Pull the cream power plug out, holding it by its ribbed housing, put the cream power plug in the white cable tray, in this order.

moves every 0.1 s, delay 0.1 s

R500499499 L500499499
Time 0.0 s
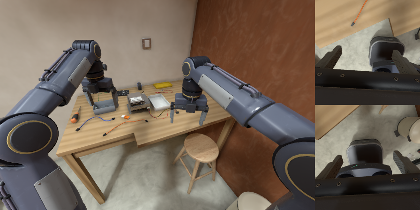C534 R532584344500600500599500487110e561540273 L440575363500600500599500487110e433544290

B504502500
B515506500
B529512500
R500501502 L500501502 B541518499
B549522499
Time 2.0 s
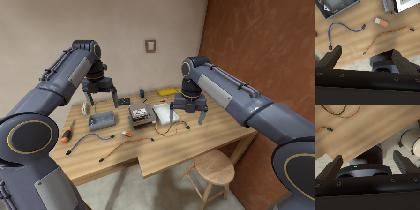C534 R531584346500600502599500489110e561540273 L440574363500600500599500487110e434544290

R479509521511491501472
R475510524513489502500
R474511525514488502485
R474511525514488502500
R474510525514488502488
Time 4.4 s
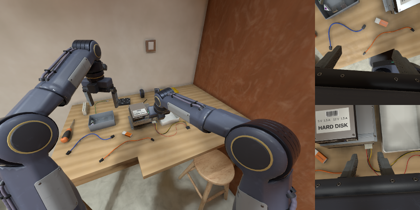C534 R498608381482586548594500535042e550546287 L440574363500600500599500487110e434544290

hold
R500502500
R500505501
R500511504
R499516506
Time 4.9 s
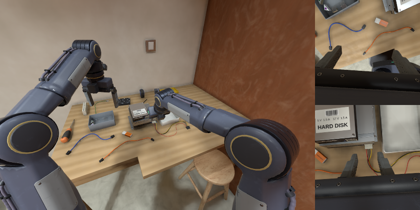C534 R498609381482586548593500536042e550546288 L440575363500600500599500487110e434544290

R499519506
R499519506501499501500
R499518507
R499516507
R498514506500500500500
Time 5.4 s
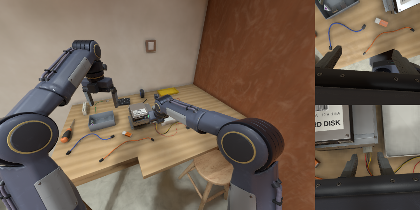C534 R498619385481586548593500537042e549549292 L440574363500600500599500487110e434544290

R498511505
R499509504
R500506503
R500502501
hold
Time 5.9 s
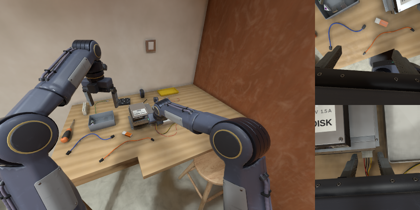C534 R497625388481586548593500537042e547552296 L440575363500600500599500487110e434544290

hold
R500500499500500500460
R501500499500500500460
R501499499500500500460
hold
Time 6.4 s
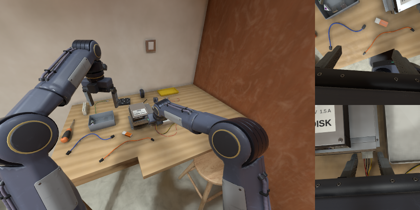C534 R496625388481586548593500537042e547552296 L440575363500600500599500487110e434544290

hold
R500499499500500500468
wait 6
R501499496
R503499494
R504499490
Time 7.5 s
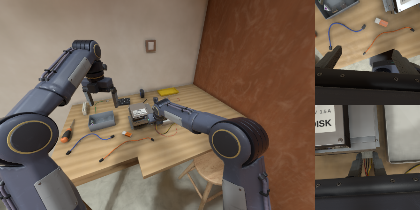C534 R496625388481586548593500537022e547552296 L440575363500600500599500487110e434544290

R505499486
R506499483
R507499482
R505499488
R503500494
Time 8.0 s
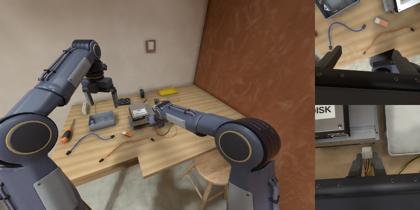C534 R498625384481586548593500537022e549549292 L440574363500600500599500487110e434544290

R502500497
R501499498
hold
hold
R501495499
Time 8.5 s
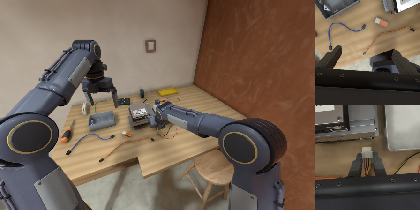C534 R499625382481586548593500537022e549549291 L440575363500600500599500487110e434544290

R502489499
R504480500
R509476503499500500500
R518482512498500499500
R528490522496500498500
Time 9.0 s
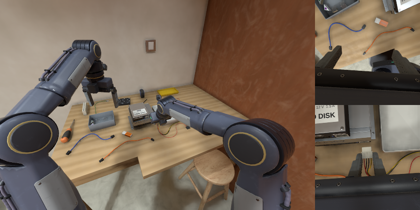C534 R501617383481586547593500537022e551548290 L440574363500600500599500487110e434544290

R533497528495500498500
R532500529496500499500
R526502531496500498500
R519503533496500498500
R510505533496500498500
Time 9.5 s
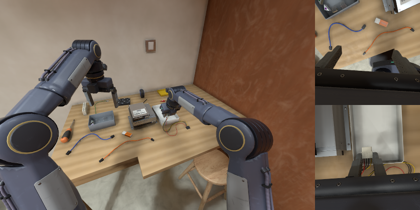C534 R516616399484591539593500537022e554556301 L440574363500600500599500487110e433544290

R502506529497500498500
R497505520498500499500
R497503512
R499500505500500500500
hold
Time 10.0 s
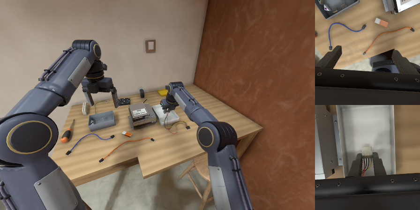C534 R517619410486593535593500537022e548571314 L440574363500600500599500487110e434544290

hold
hold
R500503499
R500507499
R501513499
R501516499
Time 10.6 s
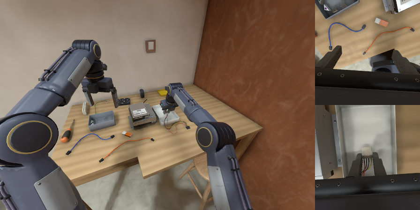C534 R517621410486593535593500537022e547572315 L440574363500600500599500487110e434544290

R501517498
R501515498
R501511499
R500506499
R500502499
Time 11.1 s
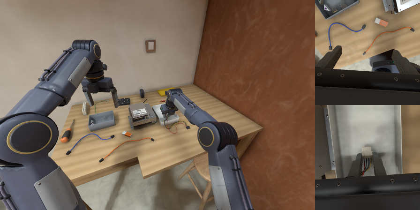C534 R517629410486593535593500537022e549572315 L440574363500600500599500487110e434544290

hold
hold
hold
R500499499500500500524
hold
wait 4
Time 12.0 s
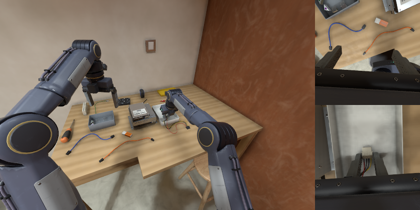C534 R517630410486593535593500537033e549572315 L440574363500600500599500487110e434544290

hold
hold
R501497498
R501493498
R502485497
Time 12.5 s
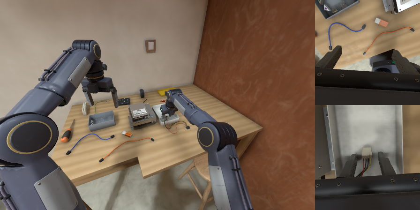C534 R517630410486593535593500537046e549572315 L440575363500600500599500487110e434544290

R502476496
R503469492
R505466488
R508465482
R510465476
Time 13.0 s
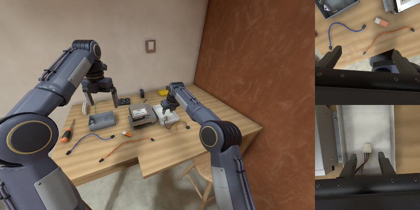C534 R518619408486593535593500537046e549567312 L440575363500600500599500487110e434544290

R511466473
R510473475
R508480481
R505486487
R503492493
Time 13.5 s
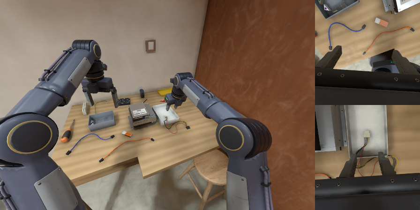C534 R522603396486593535593500537046e555556301 L440574363500600500599500487110e434544290

R501497497
hold
hold
hold
hold
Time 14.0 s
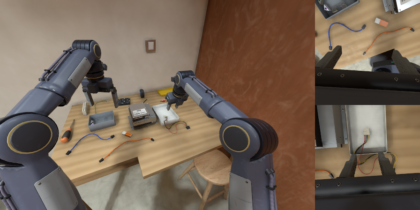C534 R523600394486593535593500537046e556555299 L440575363500600500599500487110e434544290

hold
hold
hold
hold
hold
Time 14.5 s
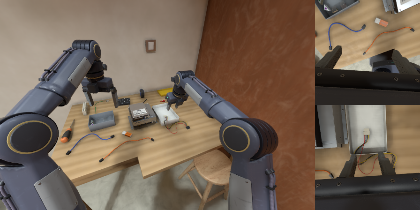C534 R523600394486593535593500537046e556555299 L440574363500600500599500487110e434544290

done
